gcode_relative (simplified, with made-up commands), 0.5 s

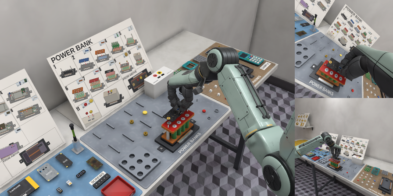R 531 -78 956, 1 0 -100, 99 16 1, 0, tips 19 46 149, 31 65 151, 8 66 150, -13 52 67. Base. Camera -53 497 1665, 62 -46 -64, -62 -79 -3

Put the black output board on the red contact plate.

G91 G1 X-9.8 Y8.2 Z-5.8 A0.0 B0.0 C0.0 S0.0
